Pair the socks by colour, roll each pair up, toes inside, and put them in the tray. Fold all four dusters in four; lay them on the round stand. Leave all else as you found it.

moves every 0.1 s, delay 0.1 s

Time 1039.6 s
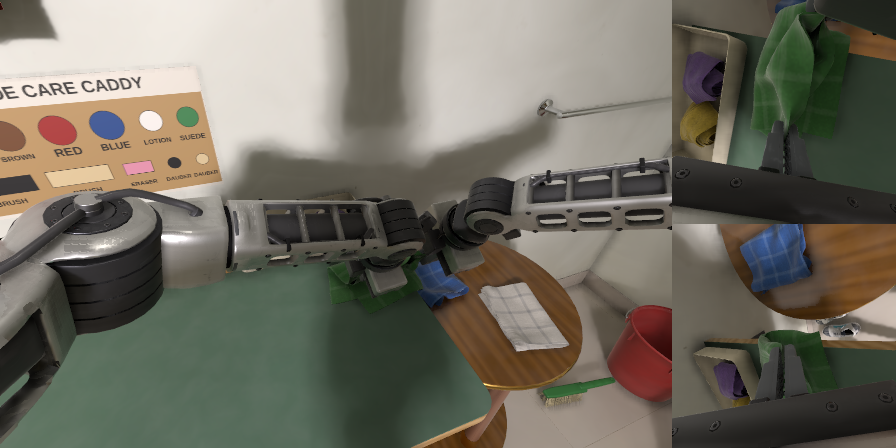C537 R541607366484586548528550418005e600528299 L512607356492586550532550420004e454541297 E490537

R505513490 L506513490
R505512491 L505512491
R504510493 L503510493
R502507496 L503507495
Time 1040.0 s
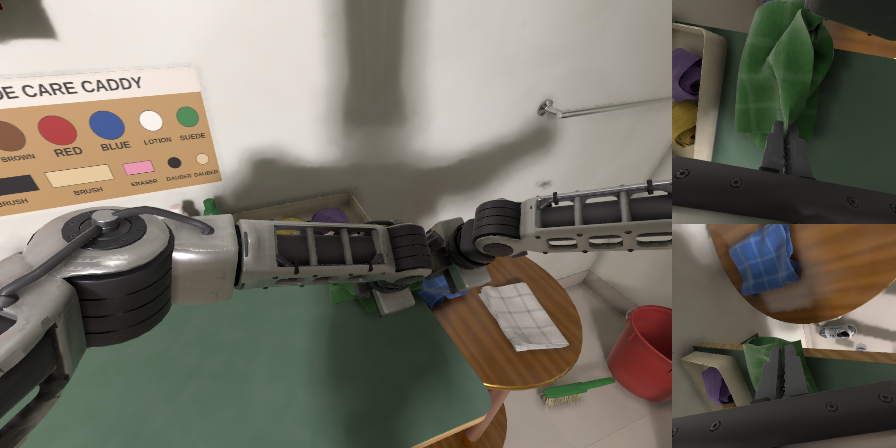C537 R543613361484586548528550418005e603530297 L514613351492586550532550420004e455544296 E490537

R501504498 L502504497
hold
hold
hold
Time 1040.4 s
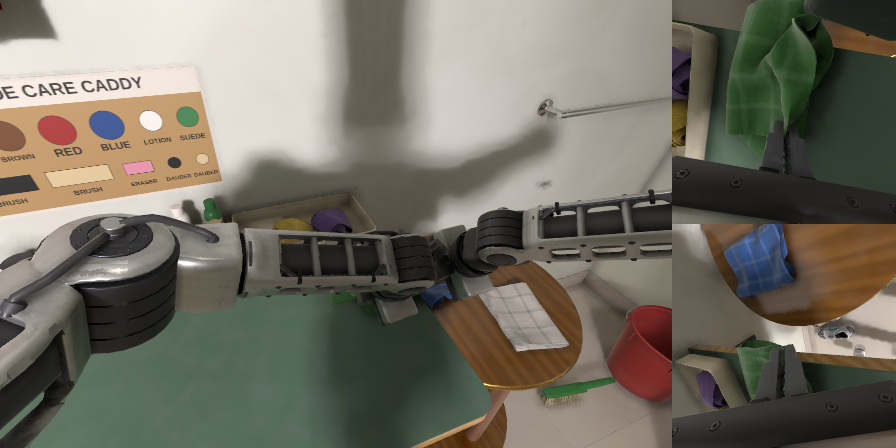C537 R544615360484586548528550418005e603531296 L515615350492586550532550420004e456546296 E490537

L500500501
R501499501 L501501502
L502503502
R502499501 L503503501
R502500500499500500500 L502504501499500501500
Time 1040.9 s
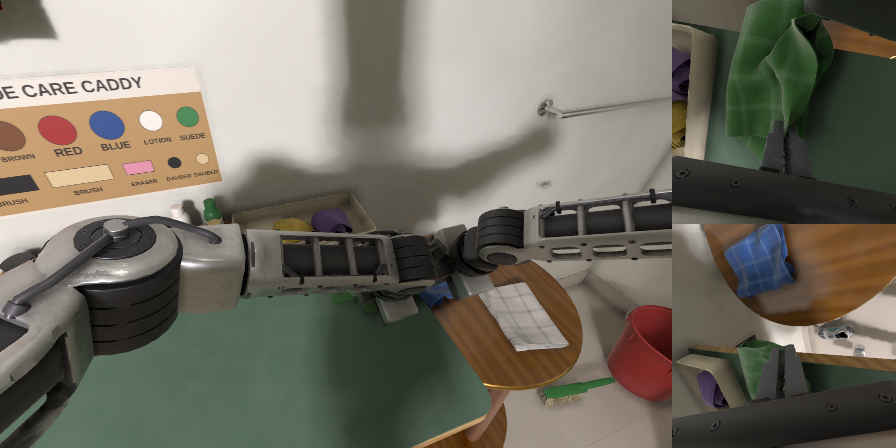C537 R544614360484586548528550418005e603531296 L515615350492586550532550420004e457546295 E490537

R501500500 L501504501
L500505501
L500505500
L500504500
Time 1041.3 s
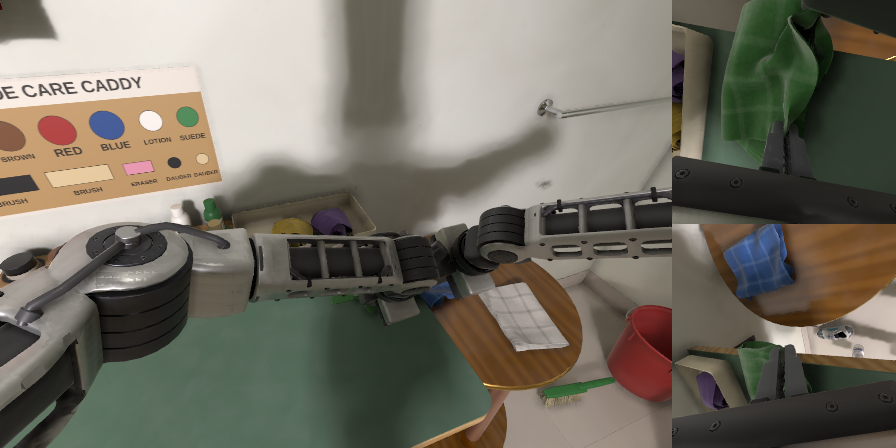C537 R545614360484587547528550418005e603531296 L516617351491587549532549419004e458547295 E490537

L500502500
L500501500
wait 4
R499500501 L499501501
R498500501 L498501501
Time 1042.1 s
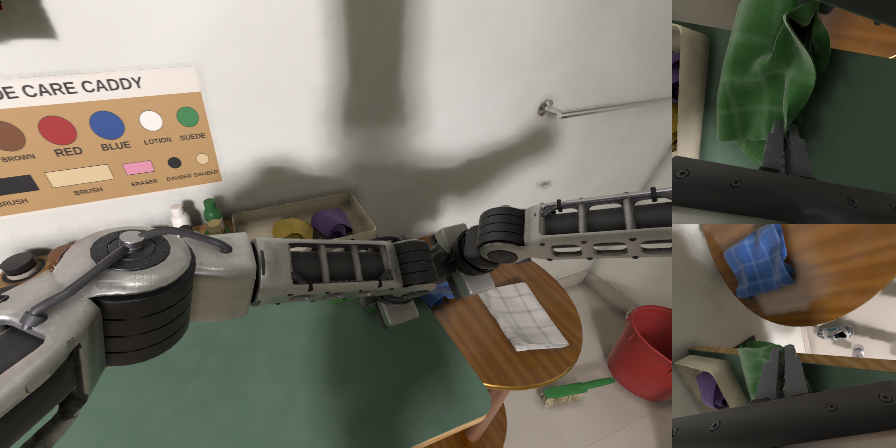C537 R545614360484587547528550418005e603531296 L516618351491586549532550419004e459548295 E490537

R496500502 L496501502
R495500502 L493501503e497496502
R494499502 L492501503
R494499503 L492501503
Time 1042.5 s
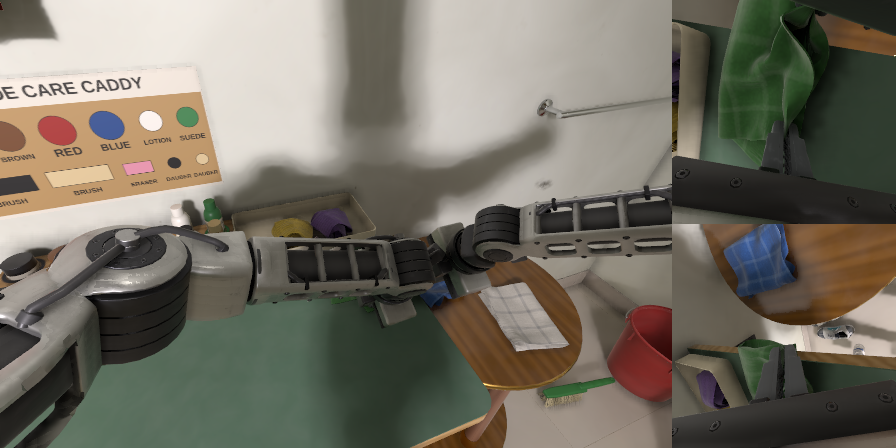C537 R543614361484587547528550418005e602531297 L515618351491587549532549419004e458547295 E490537

R494500503 L493501503
R494500503 L493501504
R494499503501500500500 L493501503
R494499503 L493502503501499500500
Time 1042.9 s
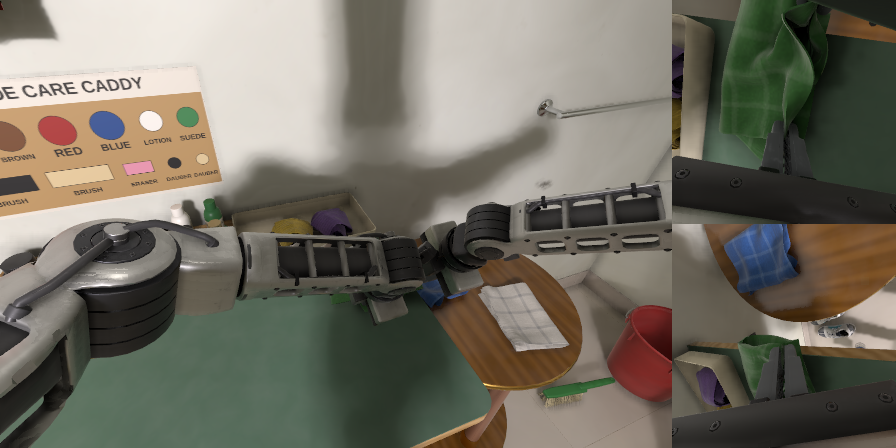C537 R541614362484587547528550418005e600531299 L512618352491587549532549419004e456547296 E490537

R494500502 L492502503
R494500502 L492502503500500500500
R494500503 L492502504
R494500503 L492502504
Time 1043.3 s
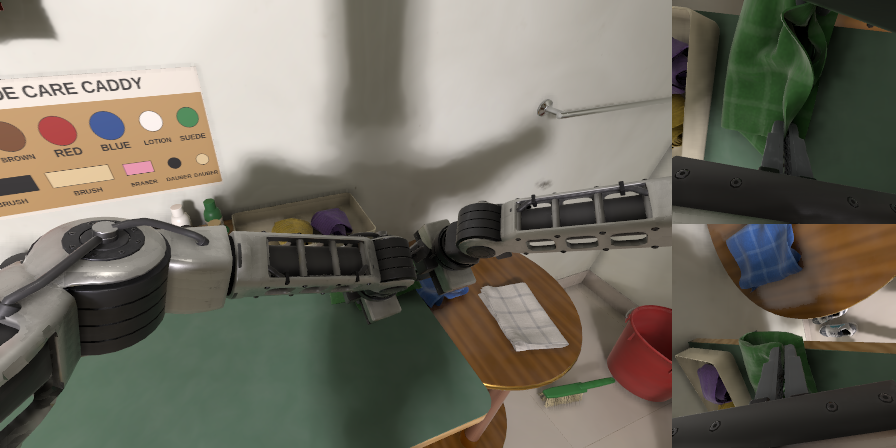C537 R538614363484586548528550418005e598531301 L510618353492586550532549419004e453546296 E490537

R495500503 L491502504
R495499503 L491502504
R495499502 L493502503
R497500501 L495502503
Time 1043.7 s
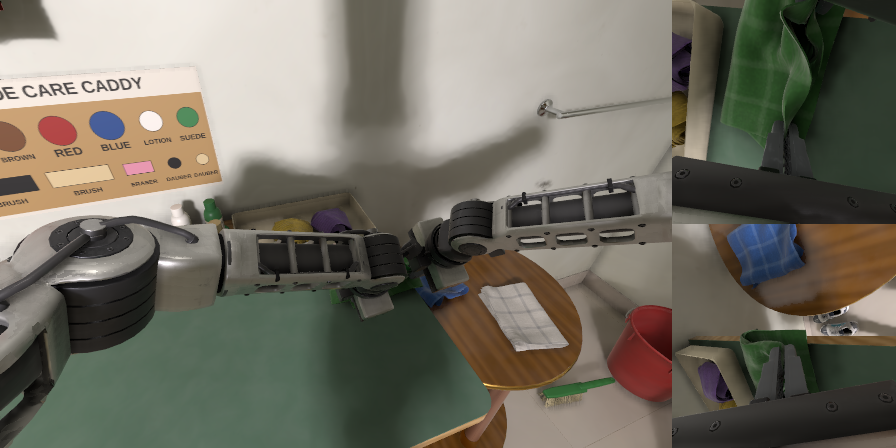C537 R536614364484586547528550418005e597532302 L507618354492586550532549419004e451546297 E490537

L496502502
R499500501
hold
hold
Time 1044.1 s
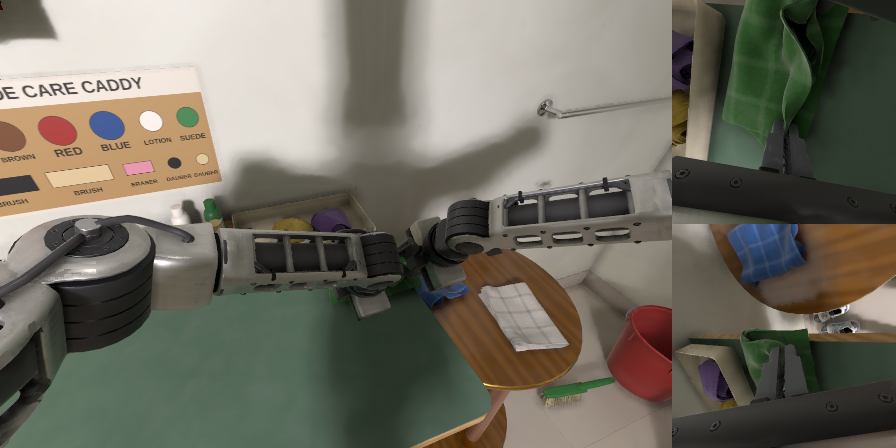C537 R535614365484586548528550418005e596532302 L506618355492586550532549419004e450546297 E490537

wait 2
L497500502
L497498502
R500500501 L498495503
R501499502 L500493502501500501500
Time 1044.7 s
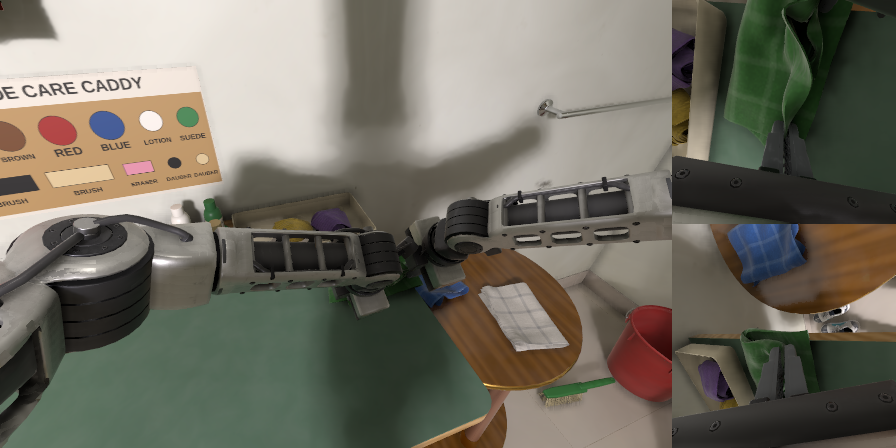C537 R535614365484586547528550418005e596532302 L506618355491586550532549419004e450546297 E490537

R501499502501501501500 L500494503502500502500
R501500503502501501500 L501497503503500502500
R502501503503500501500 L501499503503499501500
R503501503504500501500 L502499503503499501500
